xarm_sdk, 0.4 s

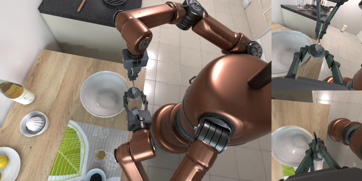R 520 208 196, -3 -1 -100, -67 -74 3, 7. L 455 274 170, 59 -66 -47, -74 -67 0, 69. Camera 372 490 782, 14 -36 -92, -79 -60 11
right.set_servo_cartesian([519.9, 207.9, 195.5, 178.5, 1.3, -42.0])
right.set_gripper_position(42)
left.set_servo_cartesian([455.0, 274.1, 170.2, 179.8, -62.0, -47.8])
left.set_gripper_position(427)

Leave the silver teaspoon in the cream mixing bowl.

right.set_servo_cartesian([551.8, 213.3, 204.7, 184.4, 5.8, -42.0])
right.set_gripper_position(0)
left.set_servo_cartesian([455.0, 273.8, 170.4, 179.9, -62.0, -47.8])
left.set_gripper_position(391)
